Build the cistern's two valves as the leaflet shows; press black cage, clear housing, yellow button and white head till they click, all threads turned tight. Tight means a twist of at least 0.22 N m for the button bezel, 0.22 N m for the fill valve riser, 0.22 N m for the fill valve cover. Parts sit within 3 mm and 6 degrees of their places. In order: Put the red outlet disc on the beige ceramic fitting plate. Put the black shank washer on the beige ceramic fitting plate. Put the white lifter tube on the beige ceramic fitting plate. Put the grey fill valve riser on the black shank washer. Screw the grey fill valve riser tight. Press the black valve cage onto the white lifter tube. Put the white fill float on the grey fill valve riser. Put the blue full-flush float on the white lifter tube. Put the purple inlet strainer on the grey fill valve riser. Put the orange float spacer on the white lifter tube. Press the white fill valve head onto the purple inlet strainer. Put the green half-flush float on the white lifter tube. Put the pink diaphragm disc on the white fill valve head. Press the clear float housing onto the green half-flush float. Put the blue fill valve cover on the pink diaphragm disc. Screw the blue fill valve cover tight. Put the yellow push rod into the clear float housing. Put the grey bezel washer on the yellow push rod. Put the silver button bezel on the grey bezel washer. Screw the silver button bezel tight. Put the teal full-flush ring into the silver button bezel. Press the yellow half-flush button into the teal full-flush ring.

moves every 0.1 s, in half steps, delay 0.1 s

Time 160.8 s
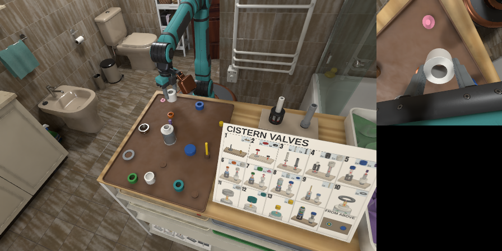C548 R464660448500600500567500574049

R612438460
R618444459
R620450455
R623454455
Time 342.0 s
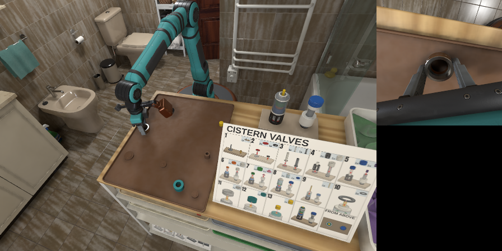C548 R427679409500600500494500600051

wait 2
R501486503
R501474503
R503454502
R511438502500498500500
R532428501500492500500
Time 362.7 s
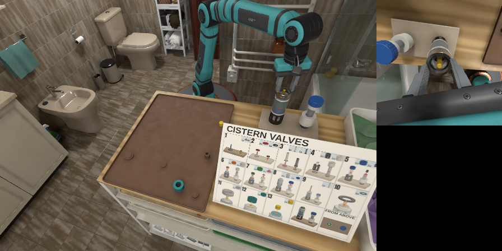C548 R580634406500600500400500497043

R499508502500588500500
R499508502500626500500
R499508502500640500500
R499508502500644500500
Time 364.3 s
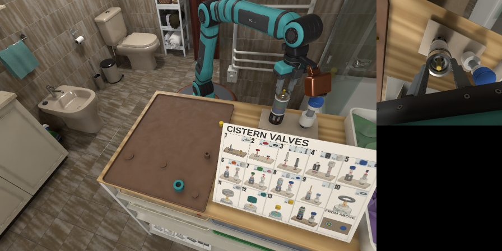C548 R580634406500600500600500505043

R500508500500642500500
R500508500500642500500
R500508500500644500500
R499508502500644500500
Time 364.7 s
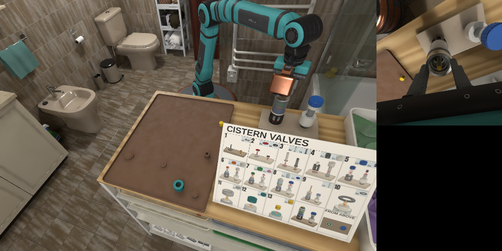C548 R580634406500600500571500430043

R499506502500644500500
R499506502500642500500
R499506502500642500500
R499506502500642500500
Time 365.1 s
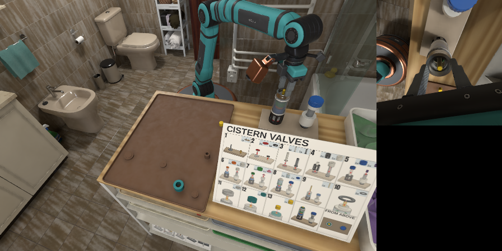C548 R580634406500600500495500400043

R500506500500636500500
R500506500500598500500
hold
hold
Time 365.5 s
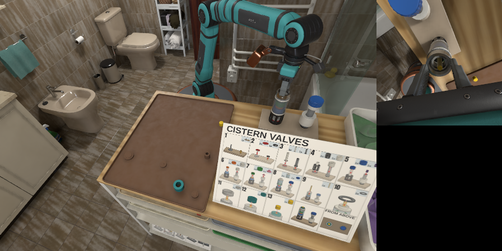C548 R580634406500600500440500420043

R497506501500504500500
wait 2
R499498502
R499490502500494500500
R499488502500456500500
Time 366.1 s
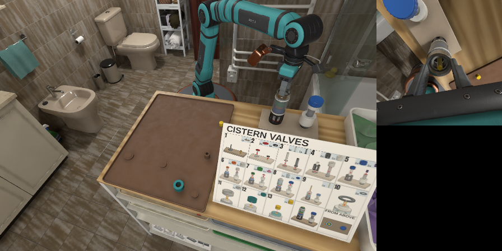C548 R581634406500600500438500422043

R498490503500412500500
R496494502498380499500
R496496502498366499500
R496496502498364499500
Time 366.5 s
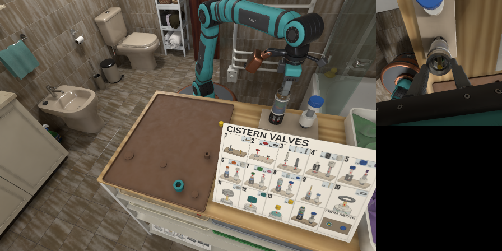C548 R580633406500600500492500400043

R498496503500364500500
R499498502500364500500
R499498502500364500500
R499498502498362499500
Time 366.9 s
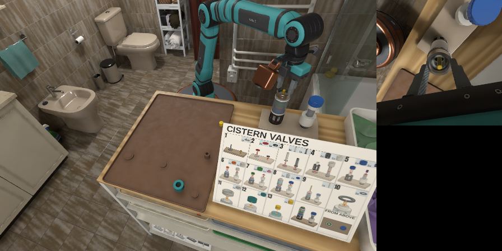C548 R580633406500600501567501426043

R498496503498364499500
R496496502498364499500
R496496502498364499500
R497498501499364497500
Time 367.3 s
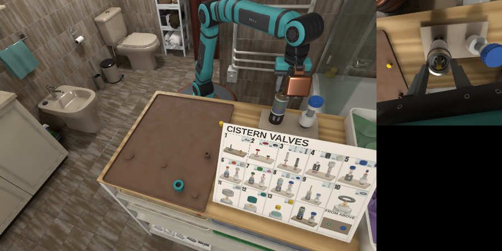C548 R580633406500600500600500498043

R499498502501364498500
R497498501500364500500
R496496502500364500500
R496496502498364499500
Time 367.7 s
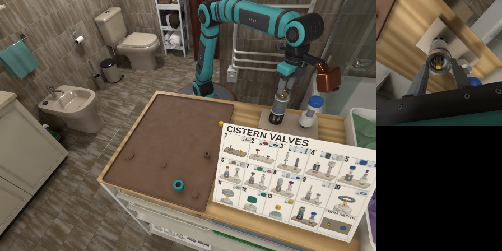C548 R580633406499600500571500571043

R498498503501370498500
R499506502501408498500
R500514500501458498500
R498516499500522500500
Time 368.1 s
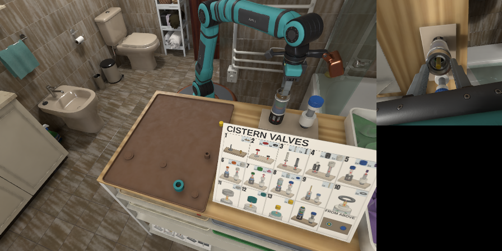C548 R581634406500600500519500598043

R497512501500570500500
R498514499500602500500
R498516499500612500500
R500520500500614500500
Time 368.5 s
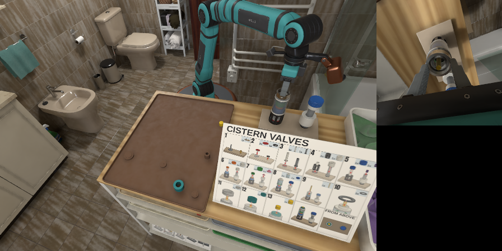C548 R580634406500600500561500579043

R500522500500614500500
R500524500500614500500
R500528500502614501500
R500530500502614501500
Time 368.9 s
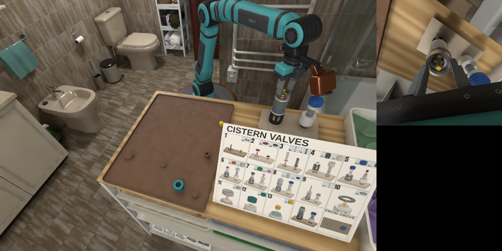C548 R580634406500600499597500524043

R501532498502614501500
R501536498500614500500
R501538498500614500500
R501538498501614498500
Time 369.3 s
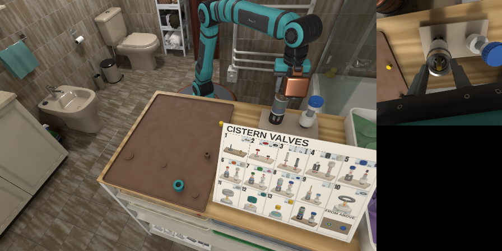C548 R580634406500600499591500459043

R503538499503614499500
R503538499503614499500
R503538499500614500500
R501538498500614500500
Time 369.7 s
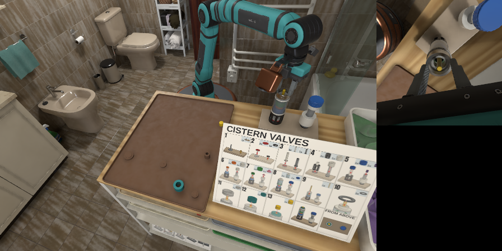C548 R580634406500600500547500412043

R502538497500614500500
R502538497501614498500
R504538498500614500500
R504538498500616500500
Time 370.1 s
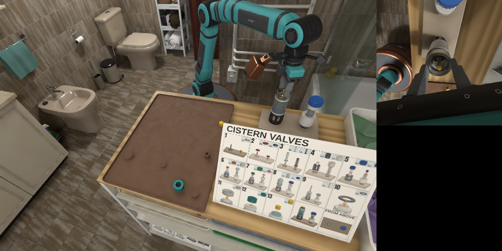C548 R580634406500600500484500401043

R505538499500612500500
R504538498500582500500
hold
R501538498500520500500
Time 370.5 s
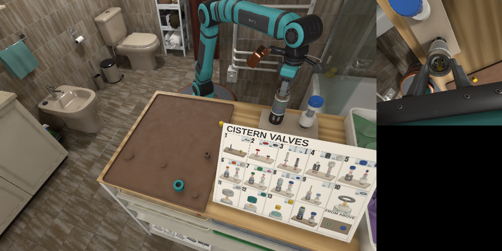C548 R580634406500600500440500420043

hold
hold
hold
R500526500
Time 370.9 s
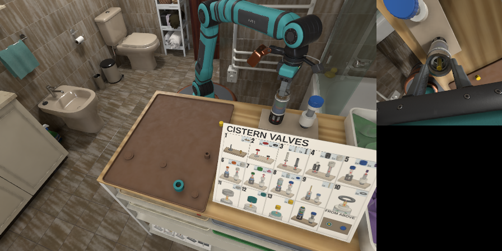C548 R580635406501600500438500422043

R500514500
R499500502
R498486503
R498484503
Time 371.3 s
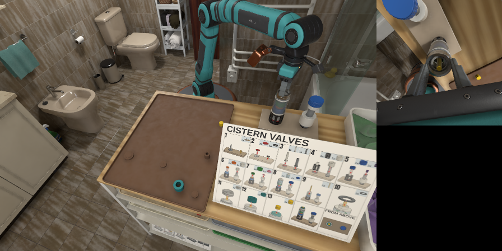C548 R580634406500600501437500422043

R499484506
hold
R498494503
hold
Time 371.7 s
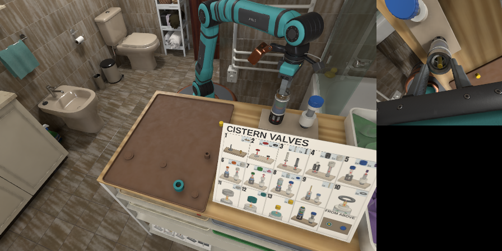C548 R580633406500600500437500423043

hold
R493488500500498500500
R484478500500496500500
R462466494500488500500
R437460488500480500500
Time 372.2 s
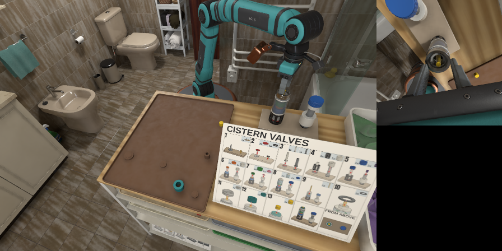C548 R578630406500600500439500421043

R407460480500470500500
R387464474500464500514
R374470469500460500500
R371476467500458500500
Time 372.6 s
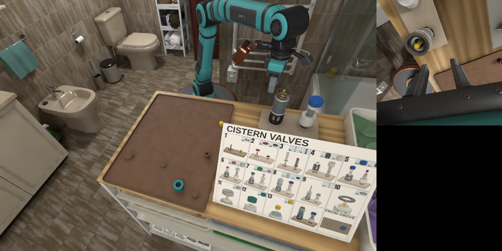C548 R561624401500600500455500411057

R370482464500458500500
R372488461499458502500
R375494456499456502500
R377498452499456502500
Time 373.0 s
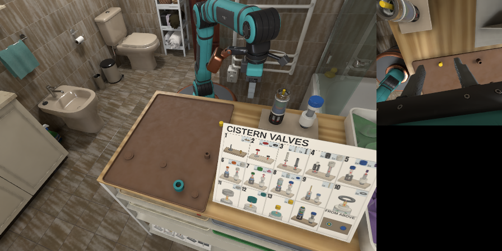C548 R540622394500600501479501402057

R380504447499456502500
R383508442499458502500
R388514438499458502500
R391520433500458500500
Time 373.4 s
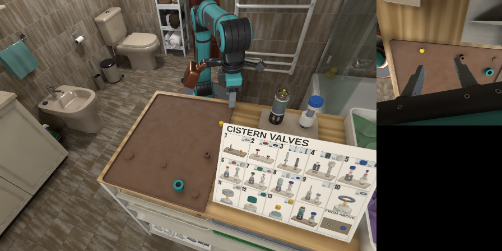C548 R520623384500600501505501400057

R396526428500458500500
R400530426497458501500
R405536422497458501500
R408540419497460501500
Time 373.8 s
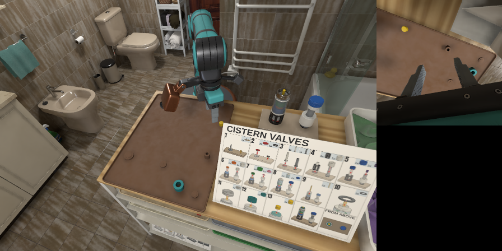C548 R503628371501600500530500405057

R415548416499460502500
R418556416499462502500
R422562416499462502500
R428570417500464500500
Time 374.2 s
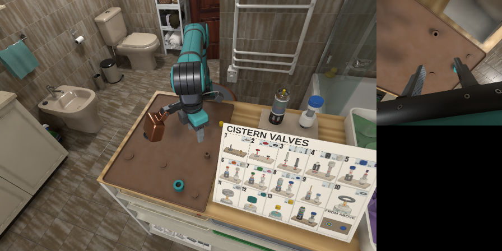C548 R489637356500600500551500414057

R432578419500466500500
R439584424500468500500
R443590431497472501500
R451592438497474501500
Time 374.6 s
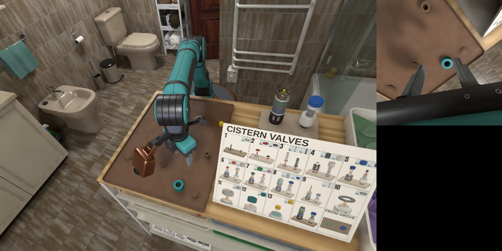C548 R479650344500600501566500425057

R463584450497478501500
R471572462499484502500
R481552477500490500500
R488534486500494500500
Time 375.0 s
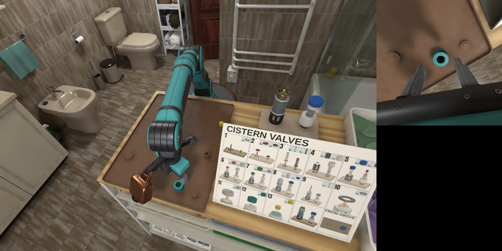C548 R472666335500600500575500434057

R494516494
hold
hold
hold
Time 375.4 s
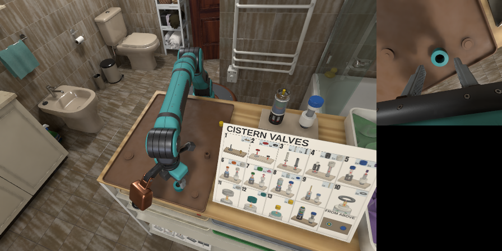C548 R471668333500600500576500435057

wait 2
R503496502
R505496503
hold
R505496503
hold
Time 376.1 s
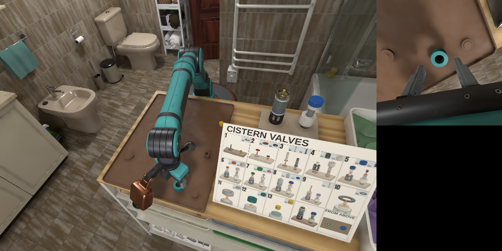C548 R472668334500600500576500435057

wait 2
R501504503
R501512503
R501526503
R502534501
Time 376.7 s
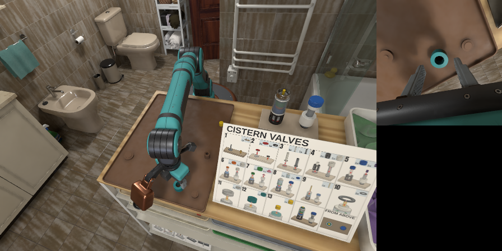C548 R472670334500600501576500435057

R502536501
R501532503
R501522503
R501512503
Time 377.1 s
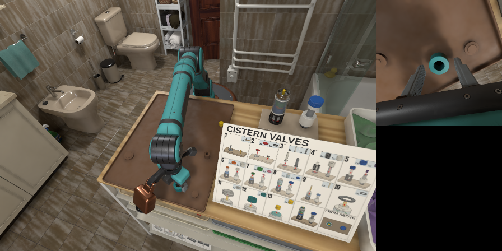C548 R472676333500600501576500435057

hold
R502500501
hold
R501498503499500502472
hold
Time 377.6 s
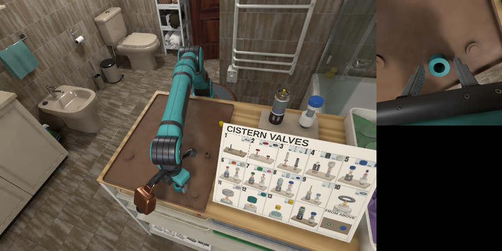C548 R472677333500600501576500435057

hold
hold
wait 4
R503484502
R503470502
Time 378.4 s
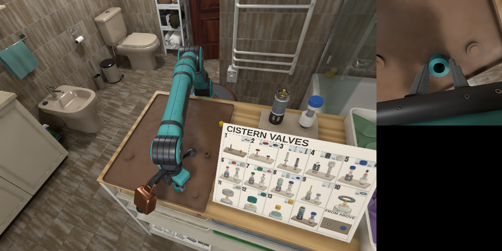C548 R471677334500600500576500435038

R504442505500498500500
R507416509
R514392520500492500500
R524378533500488500500
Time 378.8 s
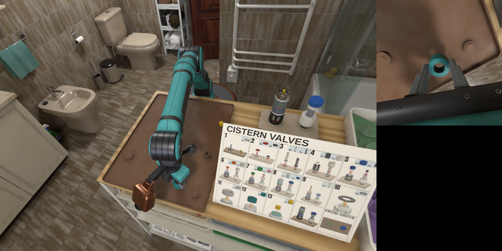C548 R472668334500600500576500436038

R537376550500482500500
R548380564500476500500
R560394575500470500500
R568406585501466498500
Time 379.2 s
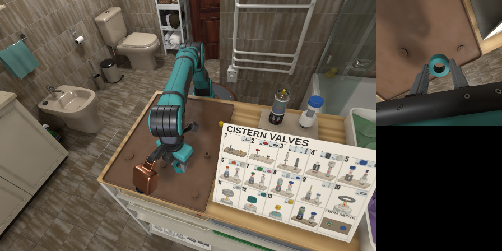C548 R478647342500600500583500445038

R576420592501464498500
R579430594500462500500
R585440595500458500500
R591448597500456500500
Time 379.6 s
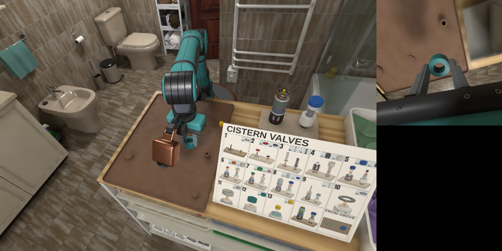C548 R490634357500600500593500464038

R595456594501456498500
R599462592501456498500
R604468588500456500500
R607472583500456500500
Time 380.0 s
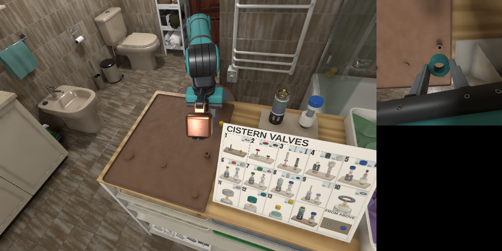C548 R506627373500600500599500490037

R612478578500456500500
R615482573501456498500
R618488568501456498500
R621490563499456497500
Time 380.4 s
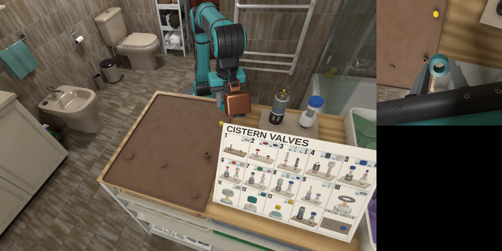C548 R525624386499600500599501516037

R624492558499454497500
R627494553499454497500
R630498548501454498500
R633502542501456498500
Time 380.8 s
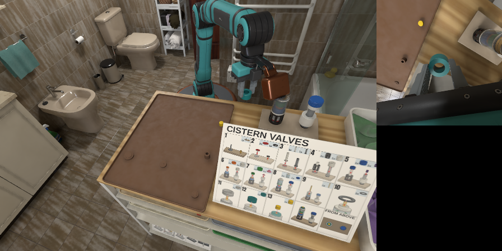C548 R546623396500600500591500542037

R632506540501456498500
R630508536501458498500
R616508532501462498500
R597508525501468498500
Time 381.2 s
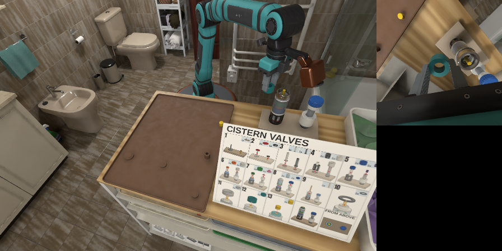C548 R565624402499600500578500562037

R569506518499478497500
R545504511499486497500
R522500506
R510498503500496500500
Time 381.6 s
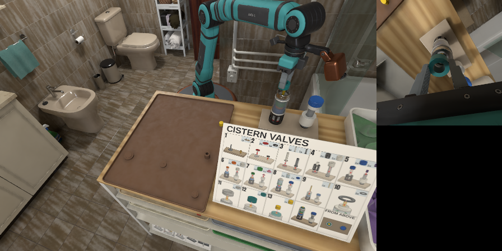C548 R580626406500600500567500574037

hold
hold
hold
hold
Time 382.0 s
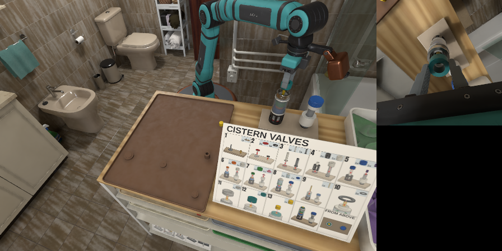C548 R581626406500600500567500575037

hold
R495498501
R493498500
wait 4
R499500502
R499504502
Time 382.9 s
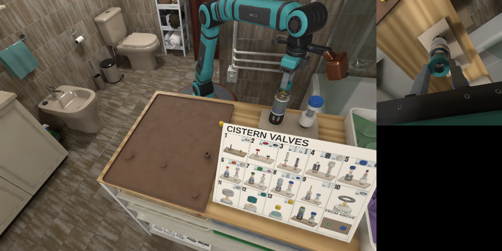C548 R580626406500600500567500575037

R499508502
R498510503
R498512503
R498512503
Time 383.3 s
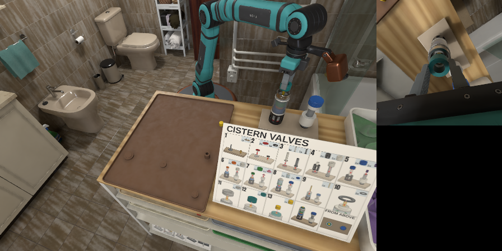C548 R580628406500600500567500575037

R497510501
R497510501
R497510501
R498510503
